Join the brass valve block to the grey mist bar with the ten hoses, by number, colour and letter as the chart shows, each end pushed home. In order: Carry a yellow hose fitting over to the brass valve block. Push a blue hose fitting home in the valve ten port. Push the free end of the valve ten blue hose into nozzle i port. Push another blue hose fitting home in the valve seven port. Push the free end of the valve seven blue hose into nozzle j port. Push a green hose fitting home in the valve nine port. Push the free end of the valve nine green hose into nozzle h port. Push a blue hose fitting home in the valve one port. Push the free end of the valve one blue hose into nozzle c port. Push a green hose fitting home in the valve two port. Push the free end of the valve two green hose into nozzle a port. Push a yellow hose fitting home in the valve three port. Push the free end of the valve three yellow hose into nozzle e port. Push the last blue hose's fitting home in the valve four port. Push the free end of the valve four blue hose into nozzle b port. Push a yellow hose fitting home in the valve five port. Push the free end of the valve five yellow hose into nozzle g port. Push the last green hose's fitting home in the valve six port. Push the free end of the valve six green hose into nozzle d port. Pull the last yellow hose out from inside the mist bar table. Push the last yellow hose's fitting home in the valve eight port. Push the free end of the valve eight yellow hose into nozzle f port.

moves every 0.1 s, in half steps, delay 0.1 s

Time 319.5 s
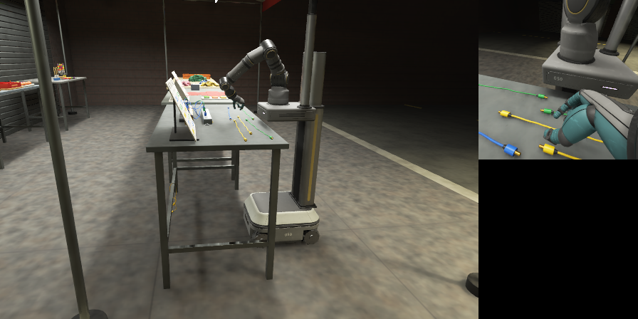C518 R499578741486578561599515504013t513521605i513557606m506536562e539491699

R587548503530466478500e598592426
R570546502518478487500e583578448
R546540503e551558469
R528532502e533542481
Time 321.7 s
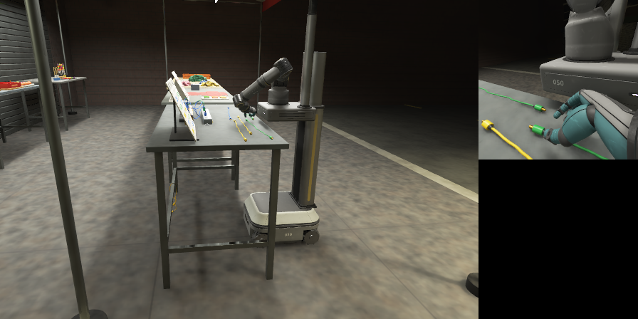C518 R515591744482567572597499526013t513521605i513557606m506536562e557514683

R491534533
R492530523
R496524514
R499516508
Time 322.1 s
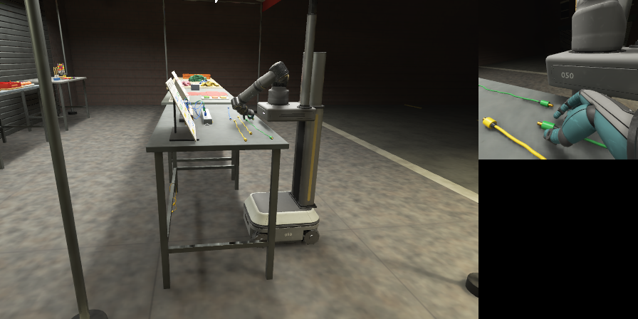C518 R513595749483568572597500523013t513521605i513557606m506536562e552518683

hold
hold
hold
Rt499504500i500497500
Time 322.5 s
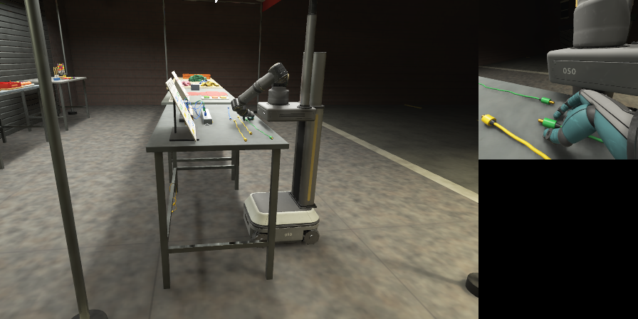C518 R513597750483568572597500523013t513521605i513557605m506536562e551520683

Rt499506500i500495500
R497502504t499507500i500494500
Rt499506500i500494500
Rt499506500i500493500
R496502501t499506499i501493499
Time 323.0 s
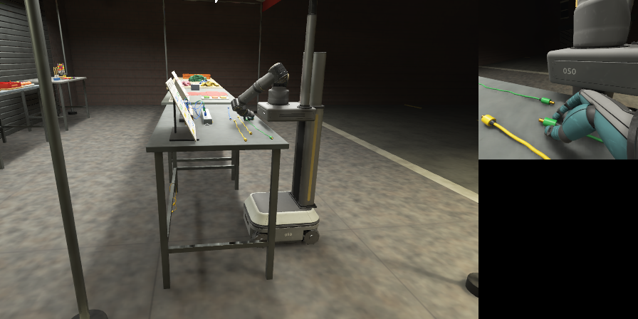C518 R513597750483568572597500523006t514526605i513553606m506536562e551520683

Rt499504498i500495498
Rt500510496i502489496m500500499
Rt501515494i503484493m500500497
Rt501518494i503482493
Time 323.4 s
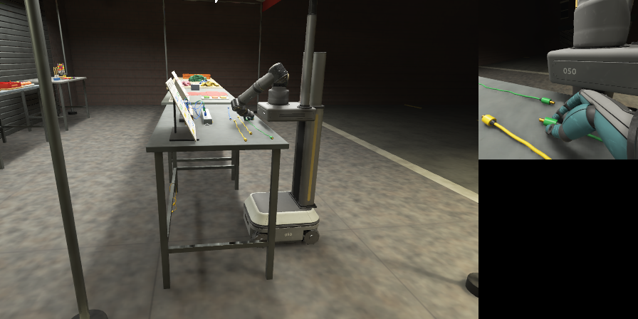C518 R513597750483568572597500523002t514528605i513551606m506536562e551520683

Rm500500497
Rt500517494m500500497
hold
hold
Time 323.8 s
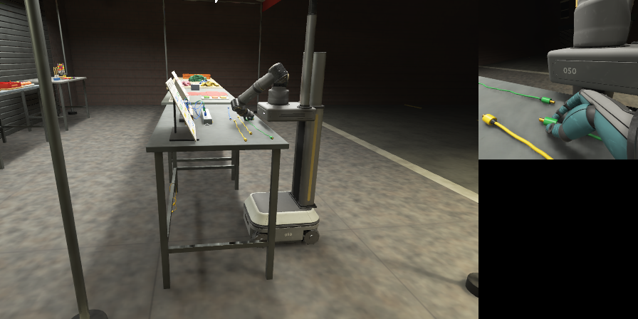C518 R513598750483568572597500523001t514529605i514550606m506536559e551520683

Rm500500497
R500498502
R500494502
R500482502m500501498
R500472502t501511496i502487496
R500462502t501507498i501491498e520486499
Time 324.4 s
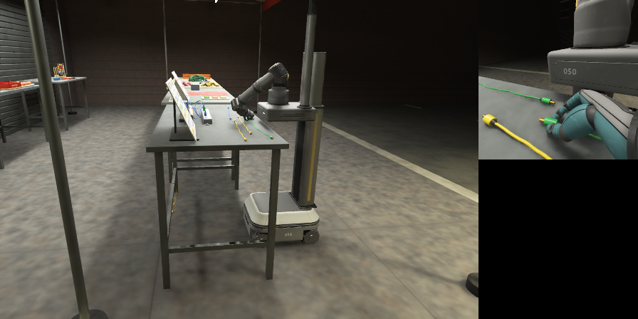C518 R513597750483568572597500523001t513529604i513550606m506537554e551519683

R500460502i501491497e525496498
R500468502e525504496
hold
hold
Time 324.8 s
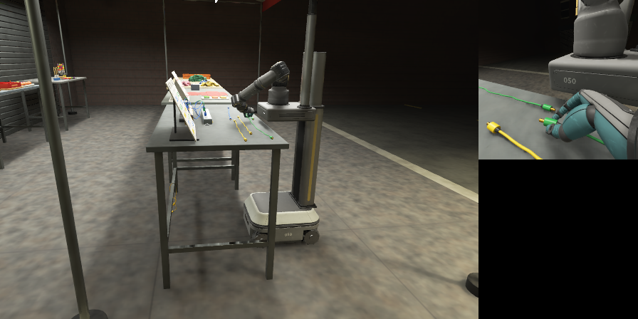C518 R513591750483568571597500523003t513528605i513550606m506538553e555518682

hold
R498498502
hold
Rt501510497
R492490501i502490497
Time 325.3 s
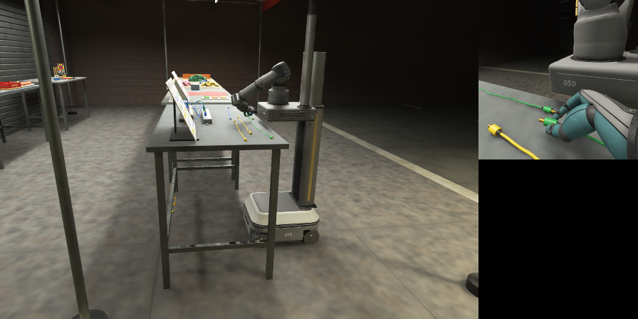C518 R513590750483568572597500523003t513528605i513550606m506538553e555518682

R480478497498502500500
R445454490491506503500
R409436484485512508500e450488511
R384430479472522514500e426482519
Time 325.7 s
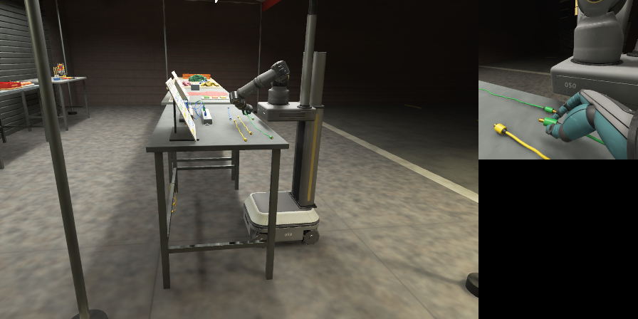C518 R509586749484569570598501521003t513529605i514550606m506538553e554517683

R376434479461528520500t501511496i501489496e408468533
R379444482452534525500t502514495i502487495e400452548
R385450485447538527500t502515495i502485494
R389456487445540528500t502517494i503483493
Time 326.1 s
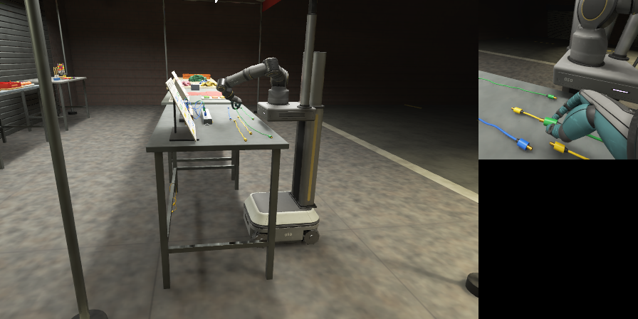C518 R491577745486580558599514505002t514529604i514550606m506538553e542513687

R391458486445540528500t502519493i503481492
R393462486445540530500t503521492i504480491
R393462486445540530500
R395464486443540530500
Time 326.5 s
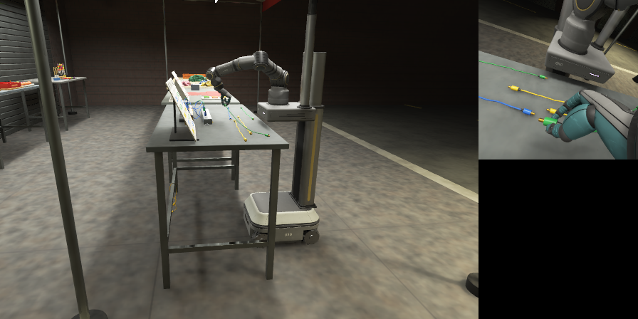C518 R476572742485591539595524482002t514529604i514550606m506538553e527505697

R393464484443540530500
R395464484443540530500
R395464482443540530500
R395466482443540530500
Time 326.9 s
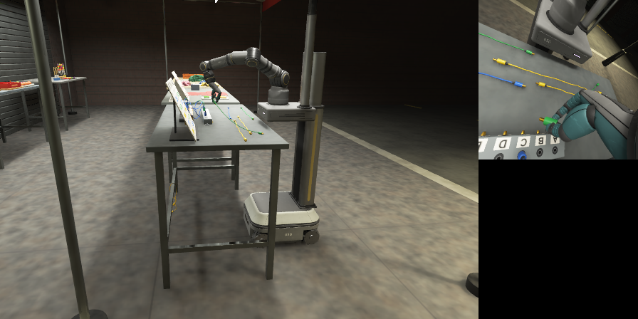C518 R458566738475596513583528452002t514529605i513550605m506538553e517500709

R395468482443540530500
R393470482443542530500
R394474480443542530500
R392478480443542530500
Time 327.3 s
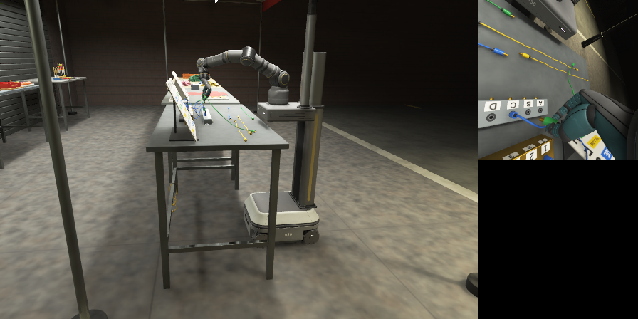C518 R442561734462592492567522429002t514529605i513550605m506538553e510499721

R392490478443540530500
R398524479445538528500
R410560480450534525500
R437584487463526517500
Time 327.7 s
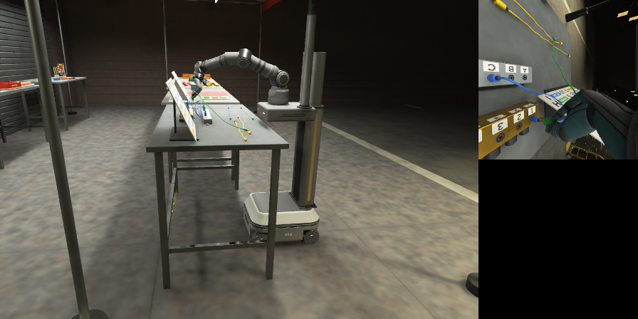C518 R427559731448582478550509414002t514529605i513550605m506538553e505501730

R463586492476518511500
R484570496
R494550497
Rt500514495i503485495
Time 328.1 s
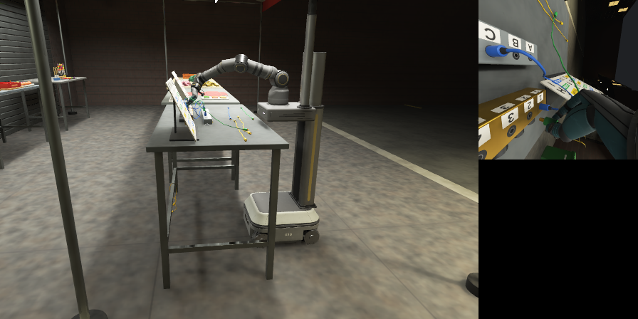C518 R419572729439574472540497408002t515529605i513550605m506538553e501509734

R500514500t500509497i502490497
R500504500500500502500
Rt500509497
hold
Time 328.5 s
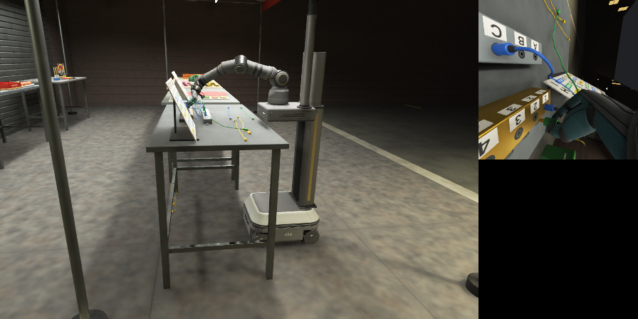C518 R418575729439574472539497408002t514529605i514550606m506538553e500511734

hold
hold
hold
R502500500
hold
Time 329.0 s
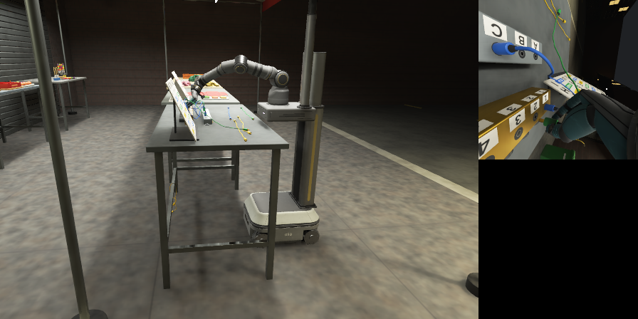C518 R419575729438573472539497408002t514529604i514550606m506538553e500511734

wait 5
R500502500496500497500
R500506498493500495500
R500512498493500495500
R502514500
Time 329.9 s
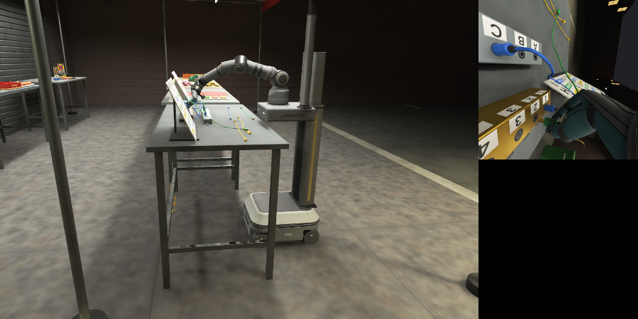C518 R419575729439574471539496408002t514529604i514550606m506538553e500511735

R502514500
R502512500
R500508500
hold
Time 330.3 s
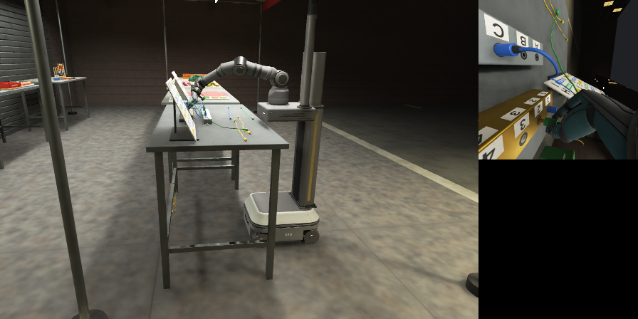C518 R419577728440574469539493408002t514529604i514550606m506538553e500513735

Rt502509497
hold
hold
R500504502
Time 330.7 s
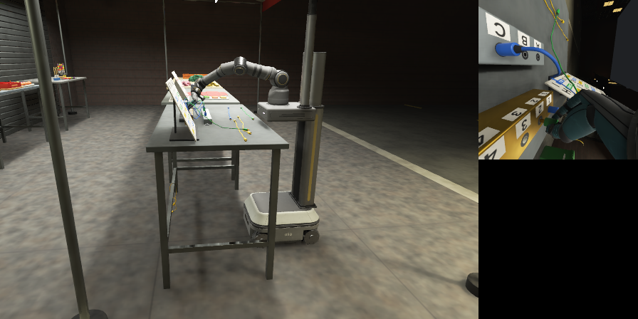C518 R419578728440574469539493408002t513529604i514550606m506538553e500513736

R500508502
R500512502t502511497i501488496
R500514502t503512496i502486495
Rt503514495i502484494
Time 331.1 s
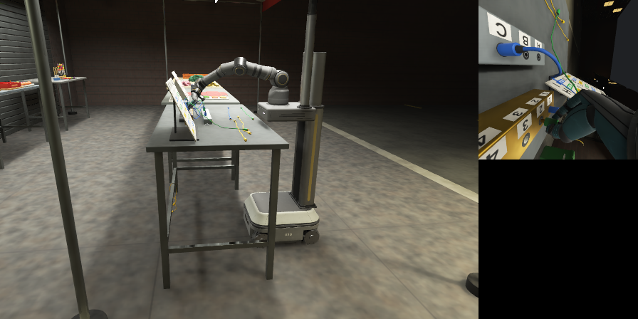C518 R419578728440574469539494408002t513529604i514550606m506538553e499513736

Rt504516495i503482493
Rt504518494i504481492
R500506500t504520492i504479490
hold
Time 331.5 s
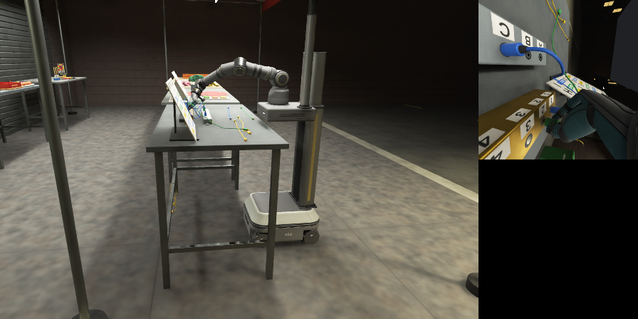C518 R419579729440574469539493408002t513529604i513550606m506538553e499514736

hold
Ri503479491
Rt504518493i503480491
R500502500t502509497i501490497
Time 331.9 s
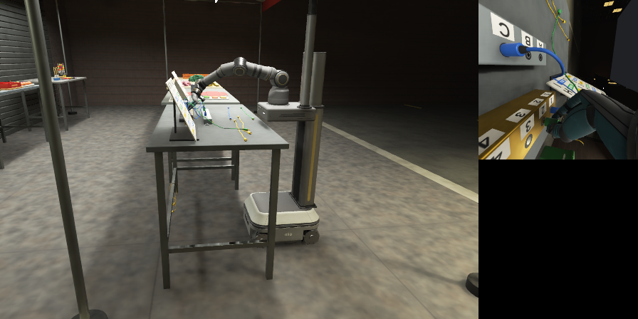C518 R419579728440574469539493408001t513530604i514550605m506538553e499514736

R500498500t501500500i501500500
R500496500t500499500i501501500
R500496500498500498500t501499500i501502500
R500492500497500493500t500498500i500502500
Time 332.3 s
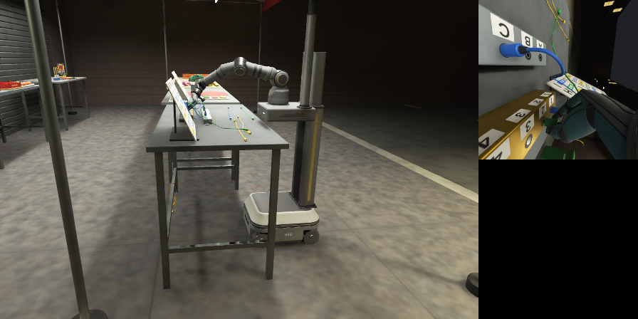C518 R419579728440574469539494408004t513528604i513551606m506538553e499513736

R498486500494498487500
R498482502492498483500
R496480499493498481500m500499503
R496482499494498483500m500500505
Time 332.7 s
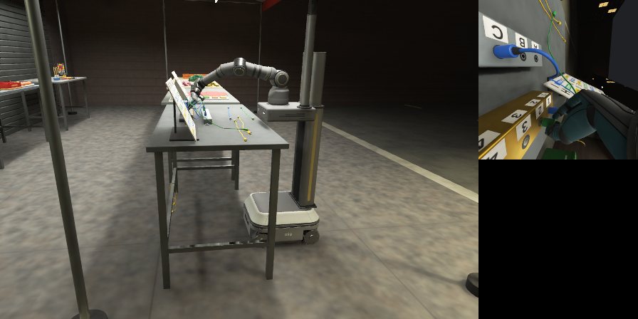C518 R419578728444576467539489409007t513526605i514554606m506538553e499514737

R498488500496500489500i499499500
Rm499500506
Rt500499500
Rm500499503
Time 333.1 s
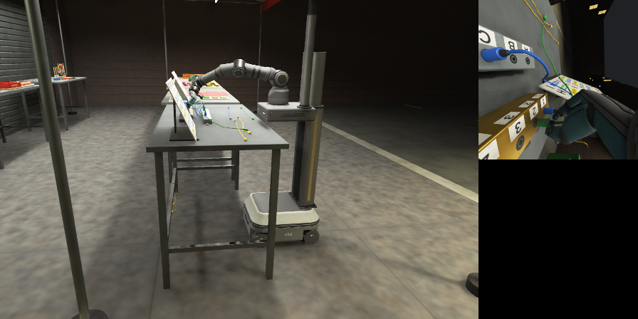C518 R419576728450579465539485409006t513526604i513553606m506537558e498516740

Rm500500502
hold
hold
hold
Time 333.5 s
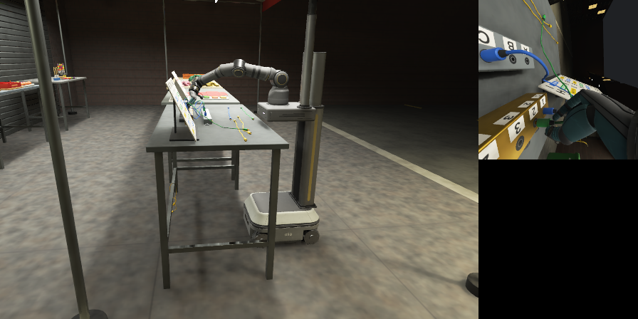C518 R419576728450579465539484409007t513525605i513553606m505536562e498516740

hold
R500498500t500502500i501496500
Rt500505500i501495500
Rt500505500
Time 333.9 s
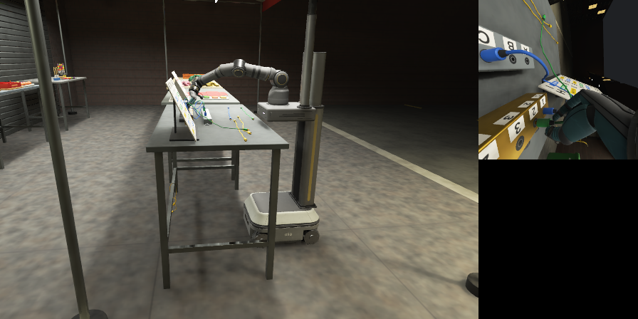C518 R419576728450579465539484409006t513526605i513552606m505537562e498516740

Rt500502500i500496499
Rt500504499i500493498m500500498
R500500500i501493498m500500497
R500502502
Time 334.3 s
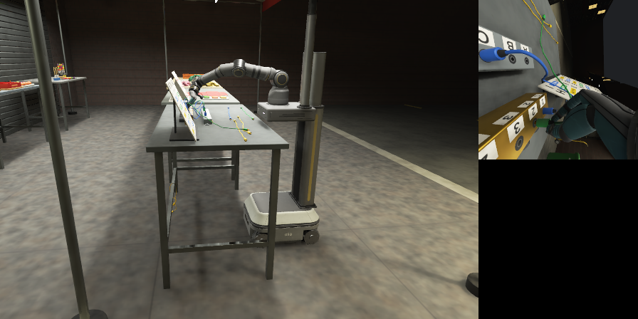C518 R419576728450579465539484409000t513529605i513547606m505537562e498516740

R500506502t501504499m500500497
R499510504
R497512504
hold
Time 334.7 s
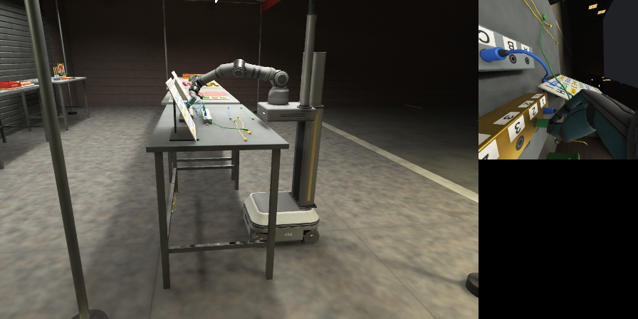C518 R419576728450579465539484409000t512530604i514546605m505537559e498516740

R498510502
hold
hold
R500510500t502505499i501494498m500500499
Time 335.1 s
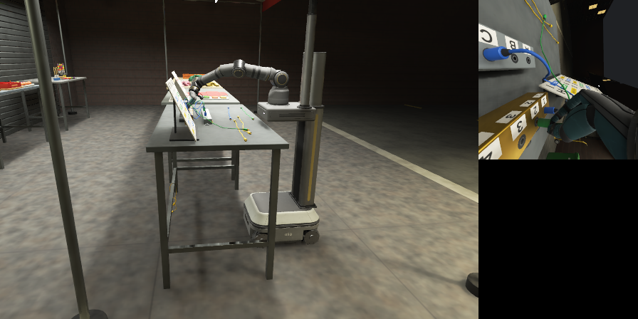C518 R418576728450579465539484409000t511530604i514546605m505537558e498517740

R500512498
R500514500m500500498
R500516500
R498520502t503503499i501495498
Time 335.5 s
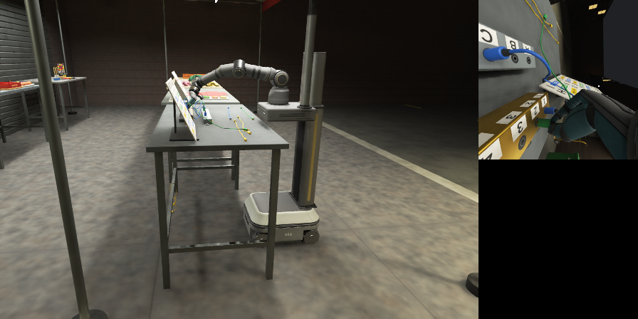C518 R419576728449579465539484409000t510531604i513547606m505537556e498517740

R498522502i501495499m500500501
R498524502t503501500i501495499
R497526504t504505499i502491497
hold
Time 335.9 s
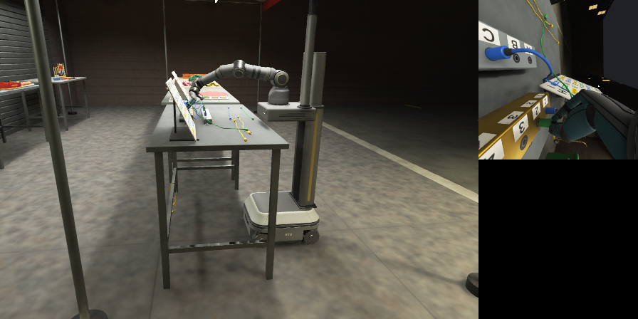C518 R419577728449578464539484409000t509532603i513549606m505537557e498517741

R497524504t504504499m500500499
R498512502t504503499
R498502500t503504499m500500498
Rm500500499
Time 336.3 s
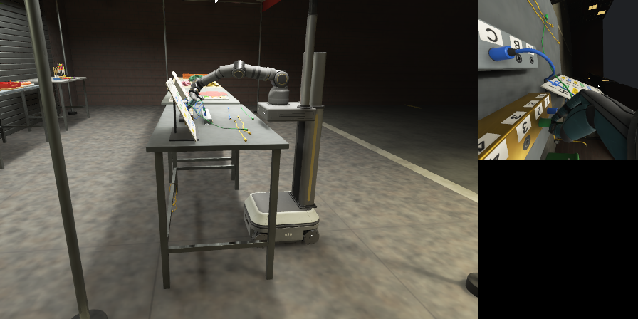C518 R419578728449578464539484409000t510532603i514548606m505537556e498518741

R498502500t503505499
Rm500500501
R500504500
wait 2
R500500500m500500501
R500496502t502501499i500496498m500500502
Rt502495500i499504499m500500504
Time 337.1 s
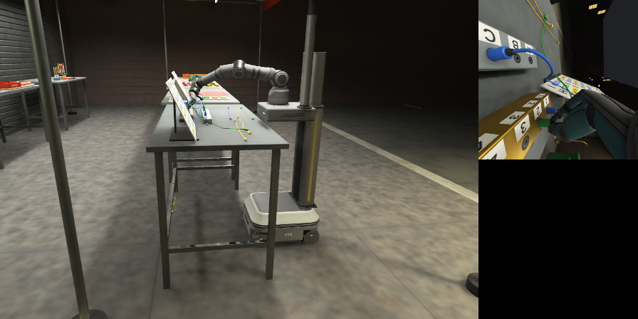C518 R419578728450579465539484409000t511531604i514547606m505537556e498517740

R500496502t502491501i499510500m500500502
R502494502t502490501i499510500m500500502
R504490503m500500502
R509484505t500497500
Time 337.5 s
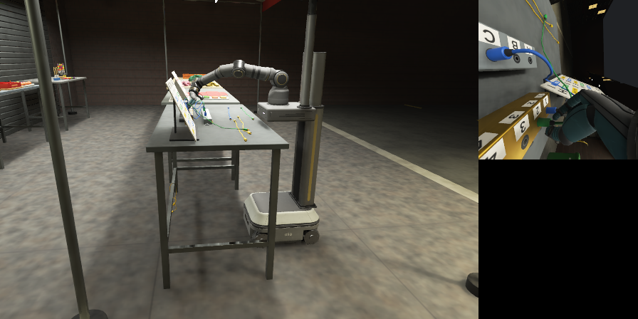C518 R419577729450579465538484409009t513524604i513555605m505537559e498517740

R517470507m500500502
R534434501501502492500
R554400492500506484500
R584394478501512466500
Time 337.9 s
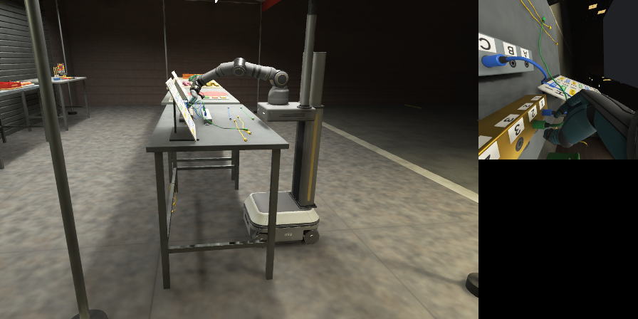C518 R421573729450579465538484409014t513521604i513558605m505537562e499513739

R608412466501518452500e562400435
R625450460503522438500
R632480459504526432500
R633504461503526428500
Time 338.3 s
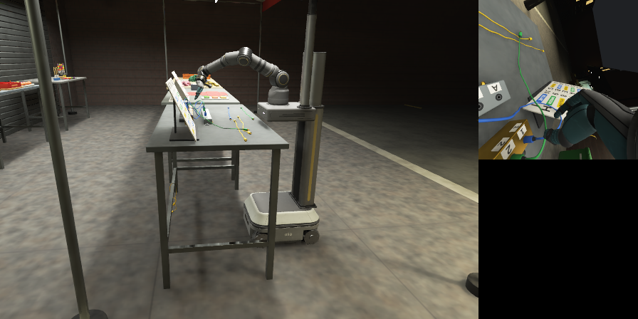C518 R433560726461587469529479407014t513521604i513558605m505537562e507498730

R635518464503526428500
R633528461503526428500
R632534459503526428500
R626538454505526428500e536484461
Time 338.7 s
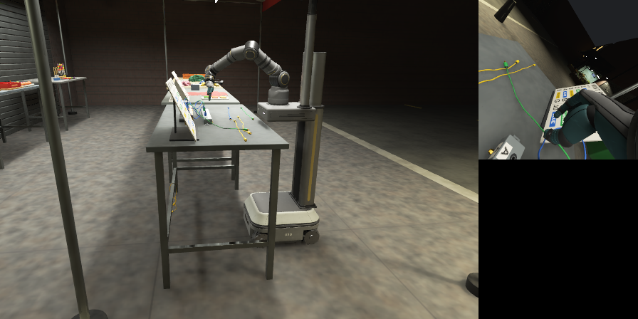C518 R456561720495596474505474403014t513521604i513558605m505537562e516489723

R623542448505526426500
R615546436505526426500
R606550425503526428500
R592556411503528428500
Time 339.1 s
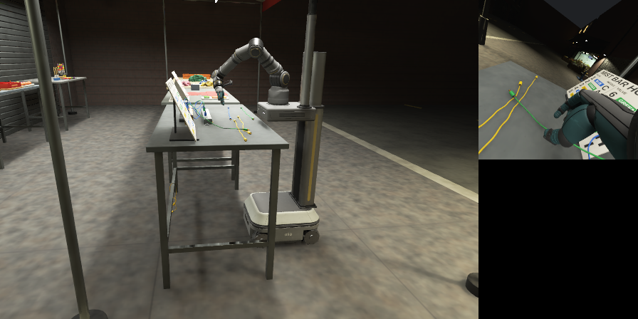C518 R477567712527593475482479404014t513521604i513558605m505537562e522487718

R580562397502526430500
R570572385504524436500
R564578382502522444500e500548447
R553578401502516460500
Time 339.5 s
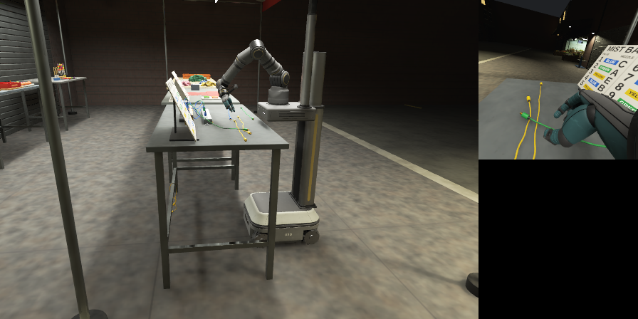C518 R491576698556578471463492407014t513521604i513558605m505537562e523490712

R542570425502510476500
R529554456
R518538476
R509522491
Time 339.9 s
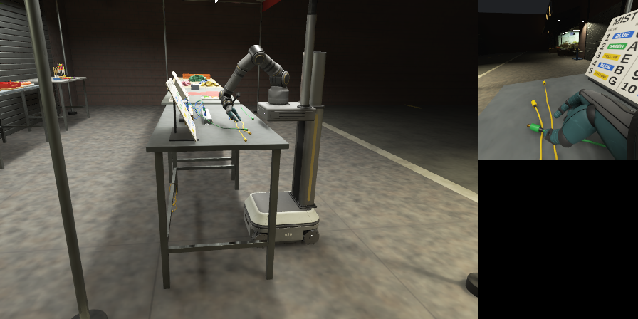C518 R498586685566567468456500410014t513521604i513558605m505537562e523497705

hold
hold
hold
hold
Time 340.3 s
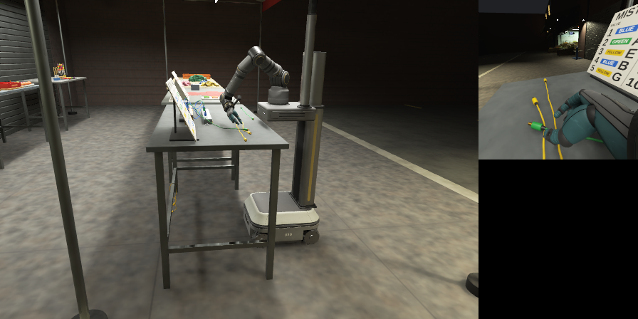C518 R500590683567567467456500410014t513521604i513558605m505537562e523499704

R509506493
R518512487
R530520478500498502500
R536524475
R534526477500496502500
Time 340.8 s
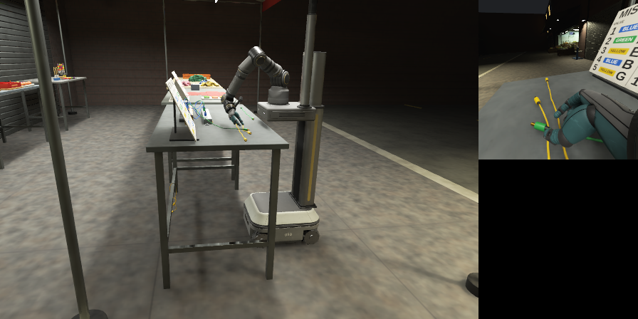C518 R503592681566567468456500410014t513521604i513558605m505537562e523499703

R527528482500498502500
R516526488
R509522493
R504514499
